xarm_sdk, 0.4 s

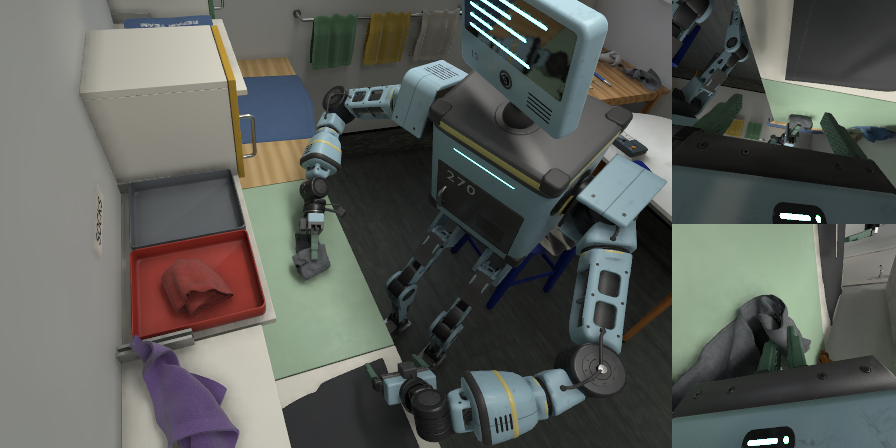R 429 -249 42, 53 69 -50, 26 43 87, 10. L 502 134 79, -36 -66 -67, 88 -48 0, 110. Base. Camera 923 271 1012, -49 -45 -75, -75 66 10
right.set_servo_cartesian([429.5, -248.8, 41.9, 119.9, 2.5, 143.8])
right.set_gripper_position(76)
left.set_servo_cartesian([501.6, 134.4, 78.9, 179.9, 48.3, 61.4])
left.set_gripper_position(850)
base.move(0.0, 0.0, 0.0)

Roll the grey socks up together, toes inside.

right.set_servo_cartesian([428.0, -245.9, 42.0, 120.9, 1.9, 145.7])
right.set_gripper_position(192)
left.set_servo_cartesian([501.6, 134.4, 78.8, 179.9, 48.3, 61.5])
base.move(0.1, 0.0, 0.0)
